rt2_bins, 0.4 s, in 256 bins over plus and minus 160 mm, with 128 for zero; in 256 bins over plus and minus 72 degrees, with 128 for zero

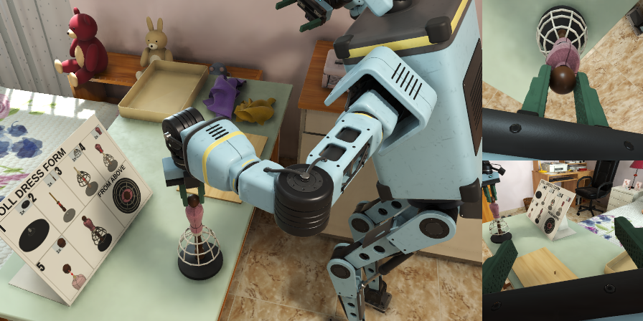R 440 -181 398, 43 90 -7, 88 -40 27, 110. L 376 501 240, 0 0 -100, -75 -66 0, 27. Base. Camera -107 1126 1040, 37 -66 -66, -88 -48 -2

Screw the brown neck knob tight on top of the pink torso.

0 128 128 128 128 128 128 0 128 128 127 128 128 44 207 128 128 128
